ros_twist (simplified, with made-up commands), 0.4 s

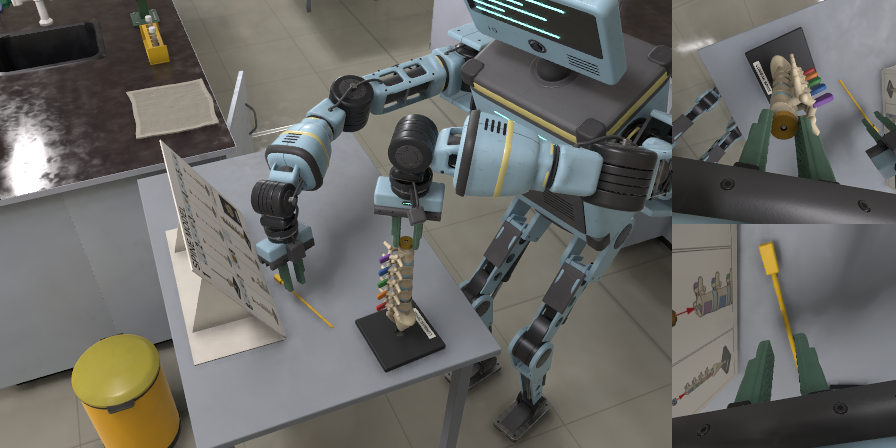R 670 -140 55, -1 20 -98, -100 -7 -1, 22. L 561 76 275, 0 0 -100, 66 -75 0, 23. Base. Camera 1137 655 1057, -44 -60 -67, -80 61 -2

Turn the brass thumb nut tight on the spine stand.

right_twist: {linear: {x: 0.000, y: 0.000, z: 0.000}, angular: {x: 0.00, y: 0.00, z: 0.00}}
right_gripper: {position: 0.022}
left_twist: {linear: {x: 0.001, y: -0.001, z: 0.000}, angular: {x: 0.02, y: -0.02, z: -2.04}}
left_gripper: {position: 0.000}
cmd_vel: {linear: {x: 0.000, y: 0.000}, angular: {z: 0.000}}
